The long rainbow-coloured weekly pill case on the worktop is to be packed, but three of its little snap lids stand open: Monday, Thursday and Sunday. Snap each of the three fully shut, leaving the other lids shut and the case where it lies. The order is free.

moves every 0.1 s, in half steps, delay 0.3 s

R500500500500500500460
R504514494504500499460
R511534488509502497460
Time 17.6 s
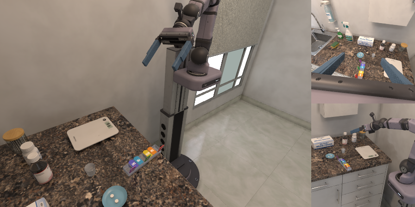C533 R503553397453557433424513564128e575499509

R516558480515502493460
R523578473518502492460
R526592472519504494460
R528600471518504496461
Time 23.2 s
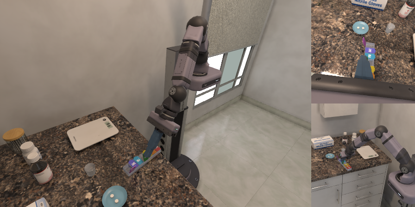C533 R492637365458582461432500573000e546526442

R488522515502502499500
R492522509501502497500
R495520504
R498516501
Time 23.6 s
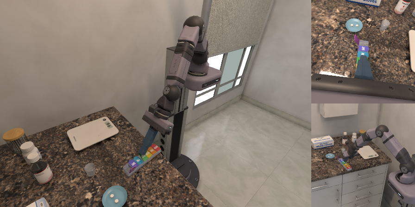C533 R488640370458583463434500575000e543526444

R500510500500502500500
hold
hold
R505494490501498502500
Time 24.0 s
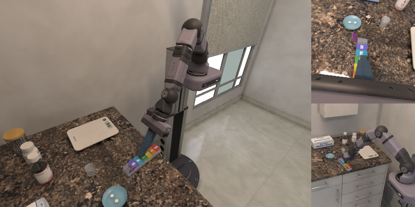C533 R487643371459583463434500575000e541529443

R507482477499496503500
R509482459497496503500
R512490447497496503500
R509498440497498503500
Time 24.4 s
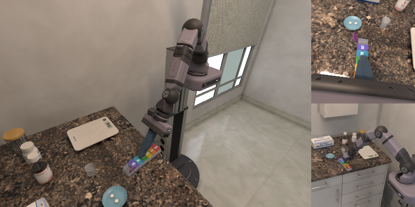C533 R487642369458583463434500575000e541529442

R504500435496498506500
R496500438496498506500
R486498446495498504500
R478496459495500504500
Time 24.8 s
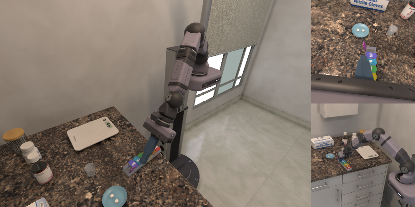C533 R489640359457581461432500574000e543532439

R472494474497502503500
R473488494498504501500
R475484515
R474482523498502501500
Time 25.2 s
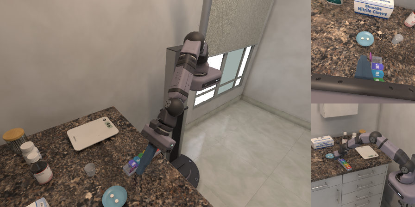C533 R486640347454578458432500573000e543540434

R474488528501504502500
R474496528500504500500
R474504528
R476510523500502500500
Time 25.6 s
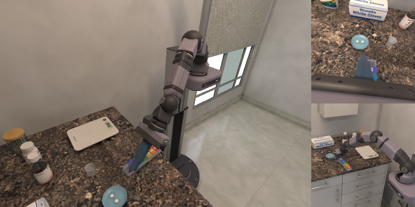C533 R480637350453578458434500575000e541539436

R479518520502502499500
R488524515
R492522507
R496520506
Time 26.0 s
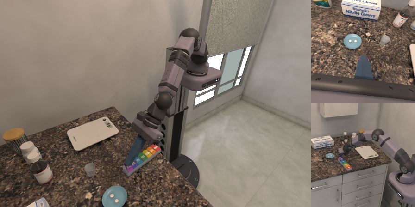C533 R474638356452578460435500576000e538537438

R499516503
R500508500
hold
hold
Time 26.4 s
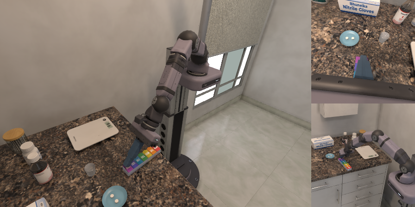C533 R473643358453579460435500576000e536540438

R502490499
R505474503500500500540
R511450509500500500540
R519436519500502500540
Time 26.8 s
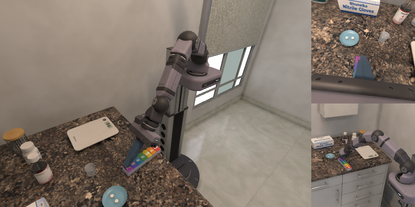C533 R473643358453578460436500576000e536540438

R530424526500502500540
R536422530500500500540
R536432530502500499540
R530448526502500499540
